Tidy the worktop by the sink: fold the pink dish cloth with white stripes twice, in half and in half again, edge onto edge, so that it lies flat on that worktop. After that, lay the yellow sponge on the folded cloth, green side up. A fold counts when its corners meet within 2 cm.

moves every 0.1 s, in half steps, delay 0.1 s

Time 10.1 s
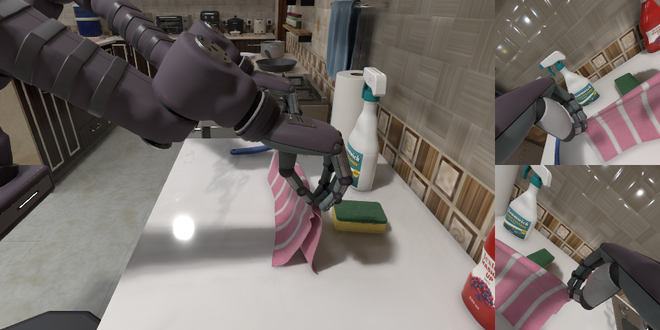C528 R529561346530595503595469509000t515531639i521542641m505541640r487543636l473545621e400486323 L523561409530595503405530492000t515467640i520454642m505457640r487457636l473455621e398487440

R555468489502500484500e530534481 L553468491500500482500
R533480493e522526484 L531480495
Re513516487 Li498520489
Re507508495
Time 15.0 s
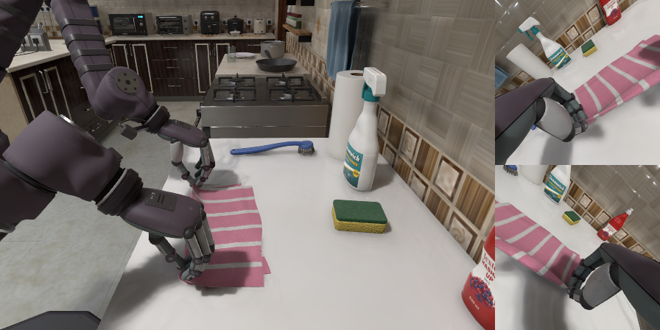C528 R474590338510599501599490509000t515531639i521542641m505541640r487543636l473545621e382479294 L468590402510599501401510491000t516467640i522454642m505457640r487457636l473455621e382478449

Rt500495501i501515501m499516501r500515500l500511500 Lt499507499i499489499m499488499r500485500l500489500
Rt501492501i501514500m500517501l500513500 Lt500510500i500489499m500485501l500487500
Rt500490502i500512500r500508500 Lt500513501i500489500m500488501r500492500
Rt500496500i500504499m500504500l500506500 Lt500505501i500496500m500495501l500494500
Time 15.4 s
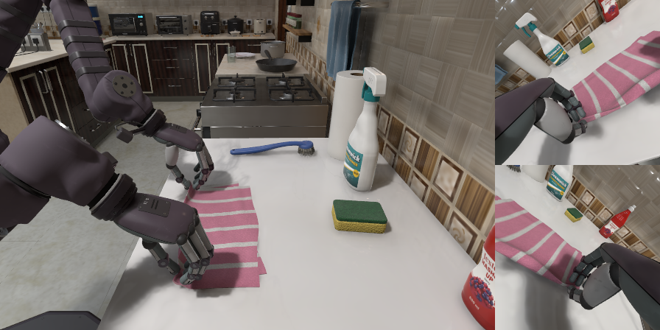C528 R471591338509600500599491509011t515529639i521555641m504555640r487556636l472556621e381479293 L465591402509600501401509491010t515470639i521445640m504446639r487444636l472444621e382478449

Rt500499500
R496498500t500495500i500504500m500505500r500506500l500507500 L496498500t500505500i500496500m500495500r500494500l500493500
R484494496500500504500t500494500r500506500 L486494501500500504500m500495500r500494500
R473492493499500508500i500504501 L472492503499500508500
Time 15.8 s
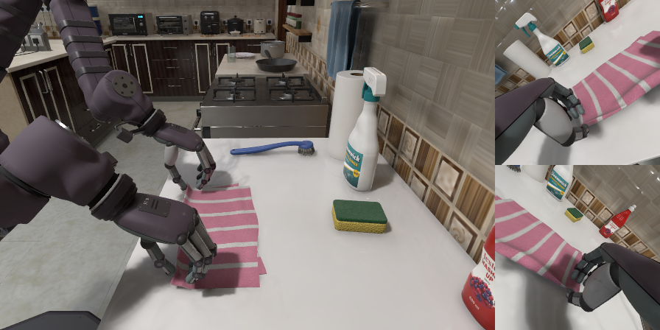C528 R471591338509600500599491509021t515524639i521560640m504560640r487560636l472563621e381479293 L465591402509600501401509491021t515476640i521440640m504440640r487440636l472437621e382478449

R465496491499500512500 L463496504499500512500
R465502491499500512500 L463502504499500512500
R471512491499500510500 L470512503499500510500
R477516494499500508500 L476516502499500508500
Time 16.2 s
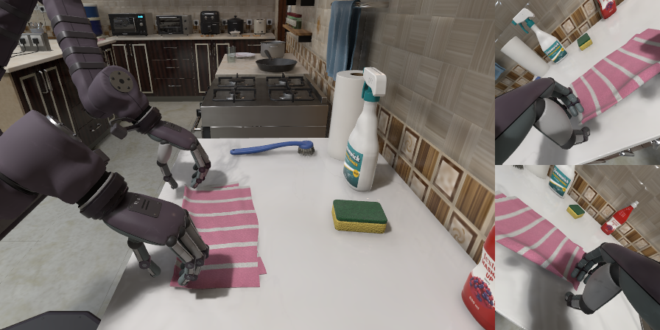C528 R466591337503600500600497509030t515519639i521564641m504564640r487565636l472568621e378476295 L460591402503600500400503491030t515480639i521436640m504436640r487435636l472432621e379475449

R484514494 L484514502
hold
hold
hold
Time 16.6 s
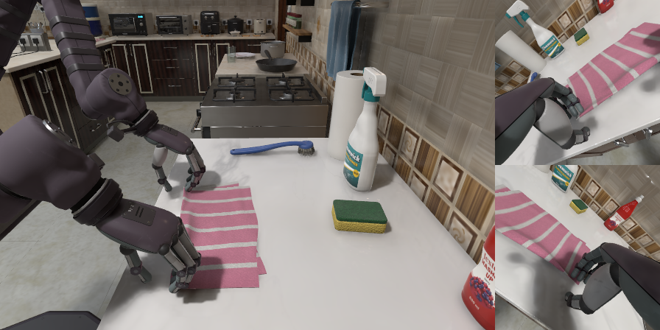C528 R464593336500600500600500509030t515519639i521564641m504564640r487565636l472568621e378476295 L457593402500600500400500491030t515481639i521436640m504436640r487435636l472432621e379476449

hold
R494476499 L496476500
R492450499t500494500i500506499m500506500r500506500l500505500e464470523 L492450499t500506500i500494500m500494500r500494500l500494500
R488420501t500492500i500508499m500508500r500508500l500508500e441456532 L488420499t500508500i500492500m500492500r500492500l500492500
R484408500500498500500i500507500 L488408499500502500500
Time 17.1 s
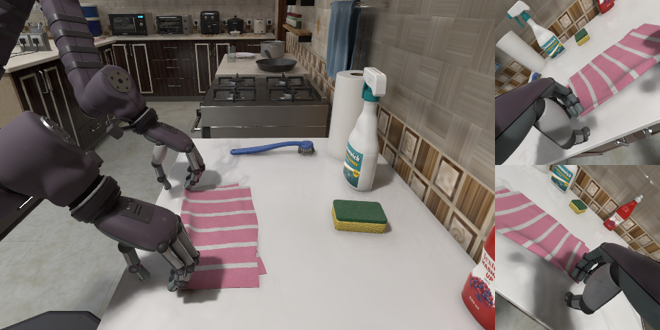C528 R463589336500600500600500509035t515517639i521567640m504567640r487568636l472570621e373472297 L457589402500600500400500490036t515483639i521433640m504433640r487432636l472429621e374472448

R487422507498486498500 L500422496500514500500
R491444509496474496500 L513444493500526500500
R497468512497464494500 L523466492500536500500
R501480512497458494500 L525478492500542498500
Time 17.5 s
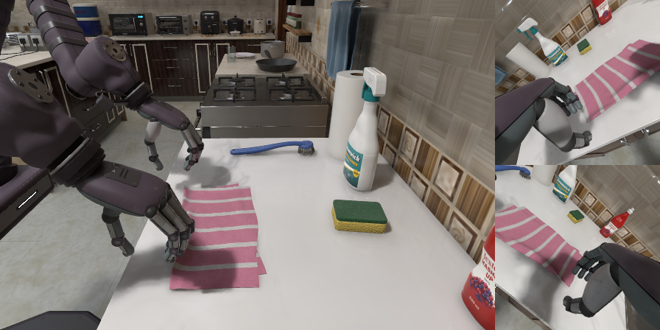C528 R461578336501600499599499515045t515512639i521572641m504572640r487573636l472576621e366468300 L457578402500600500400500497046t515488639i521428640m504428640r487427636l472424621e368469448

R501486512495454493500 L525484492500546500500
R503488514495454493500 L527488493500546500500
R502490516495454491500e502496516 L531490491500546500500
R504492517497454492500e506496525 L535490491500546498500
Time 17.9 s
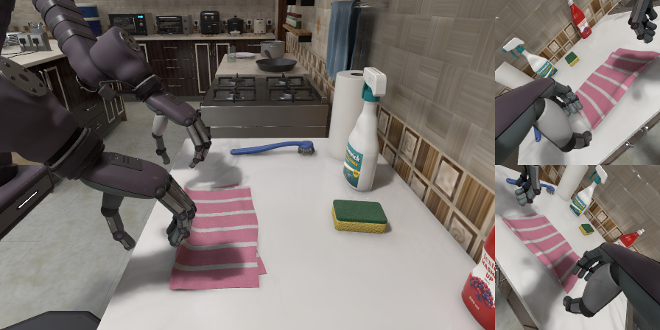C528 R462575338505600497592496539046t515512639i521572641m504572640r487573636l472576621e364468299 L461575400499600500402499521046t515488639i521428640m504428640r487427636l472424621e368470448

R504492518497454492500 L535492489500548498500
R504492518495454491500 L535492487500548498500
R502494520495454493500 L534494483500548500500
R502498522495454493500 L534496481500548500500
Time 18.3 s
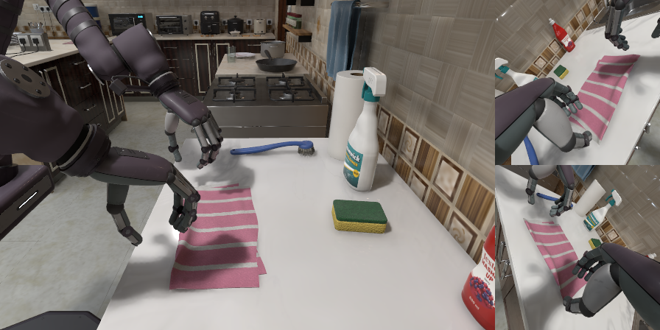C528 R463574341511599497578494562046t515512639i521572641m504572640r487573636l472576621e365467303 L467574399500600500411500546046t515488639i521428640m504428640r487427636l472424621e373473450

R502500524497454494500 L532498479500548500500
R501500526497452494500 L534498479500548500500
R503500526497454494500 L534498477500548498500
R503502528495454493500 L534500477500546498500
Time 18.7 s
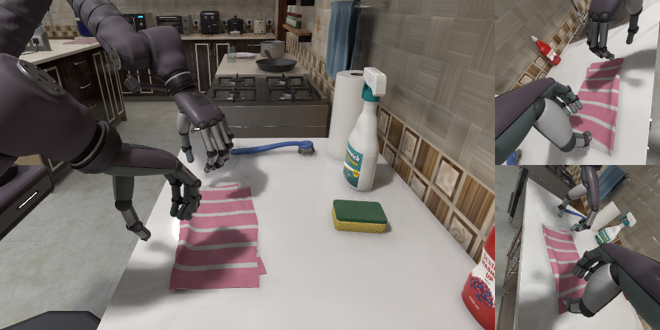C528 R464574345515599497559493581046t515512639i521572641m504572640r487573636l472576621e369468304 L473574395500600500427500568046t515488639i521428640m504428640r487427636l472424621e382482458

R503504530495454493500 L535502475498546500500
R503504532497454494500 L535504473498546500500
R501506534497454494500 L537504471498548500500
R503506534497454492500 L537504469500548500500
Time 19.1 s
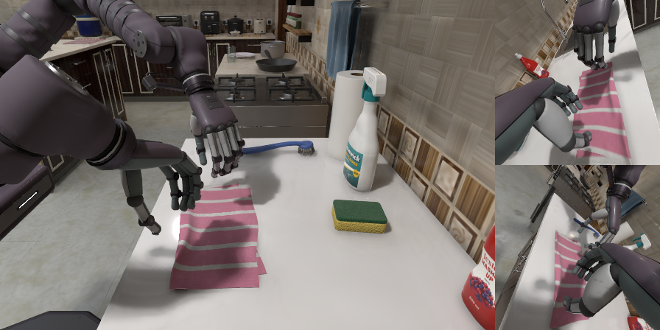C528 R466574351520598500532494594046t515512639i521572641m504572640r487573636l472576621e375471306 L480574391500600500450500587046t515488639i521428640m504428640r487427636l472424621e396497464

R503506534495452491500 L537506469500546500500
R503508534495454493500 L535506469500546500500
R503506534497456494500 L533506469500544500500
R501506530497460494500 L531506473500540500500
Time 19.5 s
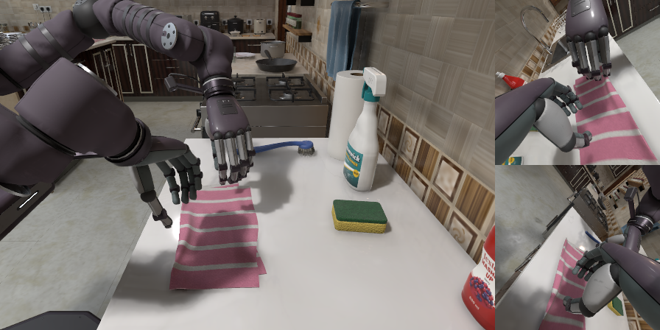C528 R467576357524597503506496600046t515512639i521572641m504572640r487573636l472576621e380473309 L486575386500600500475500597046t515488639i521428640m504428640r487427636l472424621e407510460

R500502520498472496500 L520504482500528500500
hold
R498498504
L498498498500502498500
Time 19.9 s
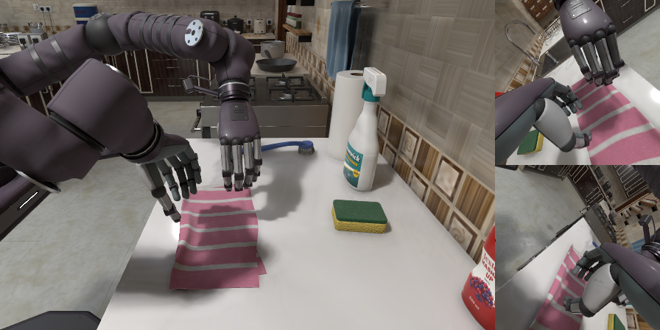C528 R467576360525597505491497600046t515512639i521572641m504572640r487573636l472576621e383474310 L490576383500600500490500599046t515488639i521428640m504428640r487427636l472424621e411515456

hold
hold
R507500493500514500500t500506500i500495500m500495500r500495500l500495500 L499500506t500494500i500504500m500505500r500505500l500505500
R517502486500530500500 L501500512
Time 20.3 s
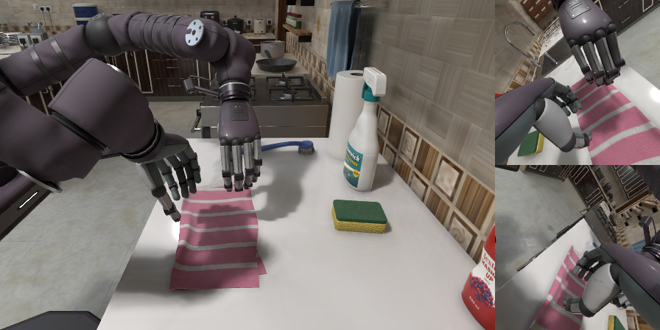C528 R467576361525597505491497600045t515512639i521572641m504572640r487573636l472576621e383474311 L490576383500600500491500600046t515488639i521428640m504428640r487427636l472424621e411515456

R524502480500542500500i500494500m500495500r500495500l500495500 L502500518m500505500r500505500l500505500
R526502478500546500500t500501500i500499500m499500500r500497500l500496500 L504500518500502500500t500497500i500504500m500504500r500503500l500504500
R526500476500548498500t500507499i500496499m500498499r500498500 L504502518t500498500i500501500m500501500
R526500476500548498500t500502500i500499500m500498500 L504502518t501489498i500505499m500503499
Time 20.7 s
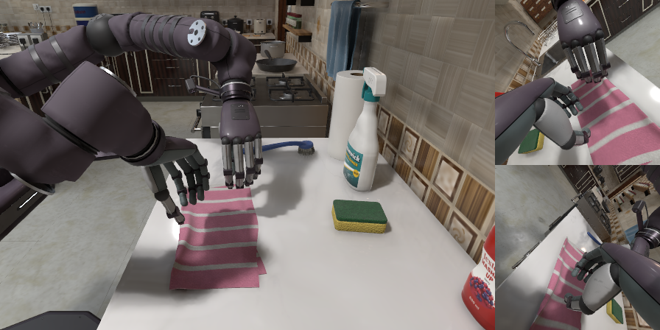C528 R471577357525597500513497599035t515517639i521566641m504567640r487567636l472569621e381473310 L491577386500600500491500600034t515482639i521433640m504434640r487433636l472431621e411516457

R526502478500548498500t500506499i500495499 L502504518t500497500i500501500m500501500r500501500
R528502479500548500500t500498500i500501500m500501500 L504502518500502500500t501490498i500506499m500504499
R528504479500548500500i500501500m500499500 L504504518t499505501i500499501m500499501
R528504477498548500500t500497501 L504504517i500499501
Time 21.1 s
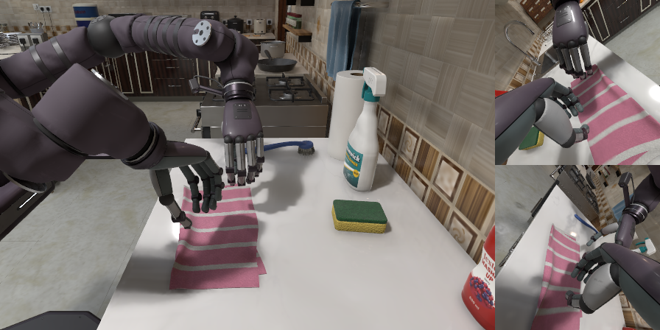C528 R475578354525597494536497593027t515522639i521563640m504565640r487566636l472568621e380473310 L492577388500600500492500600025t516476639i521436640m504436640r487434636l472432621e411517457

R528504477498548500500 L504504517m500498501
R528504477498548498500 L502504516
R528506479500548498500e518518464 L504504518500502500500t500501500
R526508476500548500500m500501500e524528444 L504506518
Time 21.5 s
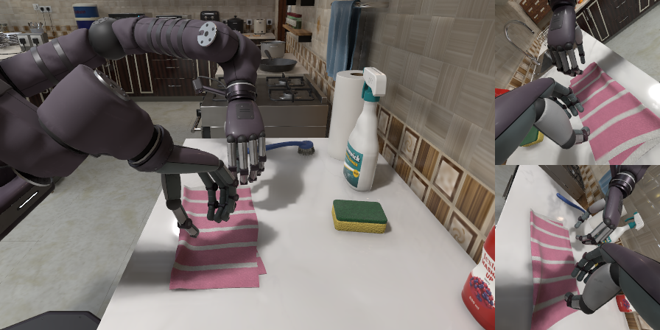C528 R481578350522597487560497580031t515519640i521565640m504564640r487566636l472568621e381473311 L493578391500600500492500600030t515480639i521435641m504435641r487434636l472432621e411518458

R527506474500548500500 L504506518
R529504475500548498500 L504508518500502500500
R528504477500548498500 L502508518
R530506477500548498500 L502510518
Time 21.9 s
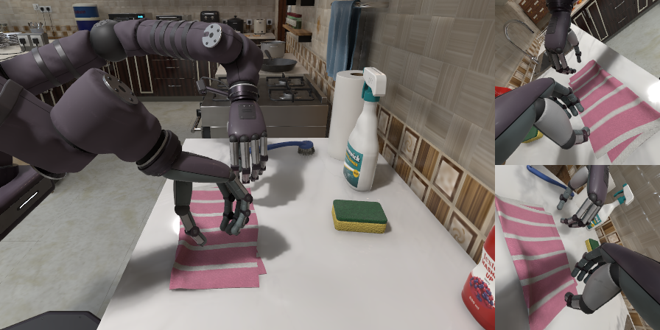C528 R485580345517597481580497560031t515519640i521565640m504565640r487566636l472568621e384477304 L494580394500600500493500600031t515481639i521435641m504435641r487434636l472432621e411519459

R530508477500548500500 L502510518
R530510477500548500500 L504510518502502500500
R528510477498548500500 L504510518
R528510477498546498500 L504510517
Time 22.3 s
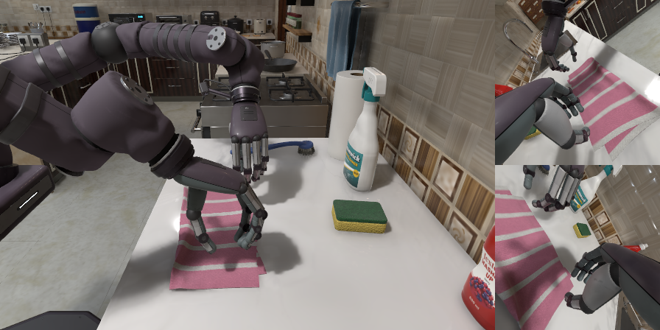C528 R490582341512597478593497536032t515519640i521565640m504565640r487566636l472568621e389480305 L495582397500600500494500600031t515481639i521435641m504435641r487434636l472432621e412521459

R528510477498546498500 L504510517500502498500
R526510478500542500500 L502508516
R517506486500530500500
L499502506
